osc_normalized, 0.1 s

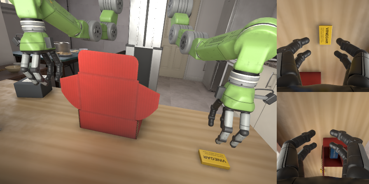R 613 -223 924, 3 10 -99, -100 1 -3, 34, tips 19 -25 146, 18 25 146, -18 25 147, -18 -25 146. L 632 356 855, 1 0 -100, 100 -2 1, 64, tips 19 39 147, 18 -40 146, -18 -40 146, -18 39 146. Base. Camera 1007 158 1103, -91 -14 -40, -19 98 9

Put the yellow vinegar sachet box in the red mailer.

[0.000, 0.000, 0.000, 0.000, 0.000, 0.000, 0.47, 0.000, 0.000, 0.000, 0.000, 0.000, 0.000, 0.000, 0.000, 0.000, 0.000, 0.000, 0.000, 0.010, 0.002, -0.059, 0.000, 0.000, 0.000, -0.01, 0.000, 0.000, 0.000, 0.000, 0.000, 0.000, 0.000, 0.000, 0.000, 0.000, 0.000, 0.000, 0.000, 0.000, 0.000]
